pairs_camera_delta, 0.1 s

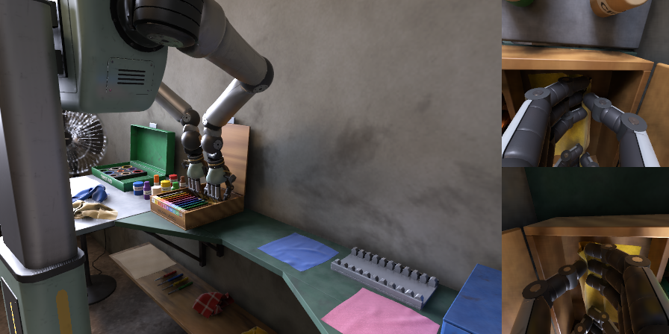R -102 127 1209, 14 90 40, -68 38 -62, 0, tips 0 -7 143, 23 9 145, 0 10 146, -23 6 145. L -187 110 1290, 15 91 40, 69 -38 61, 0, tips 0 7 143, 23 -5 145, 0 -10 147, -23 -3 145. Base. Camera 454, 2 -97 -24

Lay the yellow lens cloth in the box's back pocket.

R: position x=+2 y=+4 z=+4 rotation rx=+0.3 ry=+0.0 rz=-0.1 thumb thumb_x=+0 thumb_y=+3 thumb_z=-1 index index_x=+0 index_y=+0 index_z=+0 middle middle_x=+0 middle_y=-4 middle_z=-1 ring ring_x=+0 ring_y=+0 ring_z=+0 | L: position x=+2 y=+4 z=+3 rotation rx=+0.2 ry=+0.2 rz=-0.5 thumb thumb_x=+0 thumb_y=-5 thumb_z=-2 index index_x=+0 index_y=+0 index_z=+0 middle middle_x=+0 middle_y=+6 middle_z=-2 ring ring_x=+0 ring_y=+0 ring_z=+0 | base forward=+0 left=+0 turn_left=+0.0
